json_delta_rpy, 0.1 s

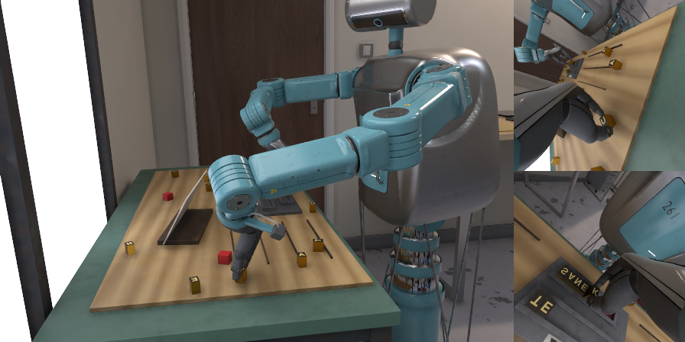R 379 -68 55, 15 1 -99, -99 3 -15, 9, tips 15 28 124, 16 60 126, 7 45 64. L 544 398 35, 24 -11 -97, 42 91 0, 14, tips 16 -26 125, 15 -67 126, 6 -44 74. Base. Camera 587 1141 401, -10 -97 -24, -99 12 -4

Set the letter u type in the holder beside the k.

{"right": {"position": {"x": 0.0, "y": -0.3, "z": -0.9}, "rotation": {"roll": -0.2, "pitch": 1.0, "yaw": 0.0}, "grip": 0.00, "thumb": {"thumb_x": 1.0, "thumb_y": 0.3, "thumb_z": 0.1}}, "left": {"grip": 0.07, "thumb": {"thumb_x": -0.5, "thumb_y": -1.2, "thumb_z": 0.0}, "index": {"index_x": 0.0, "index_y": 1.5, "index_z": 0.0}}}
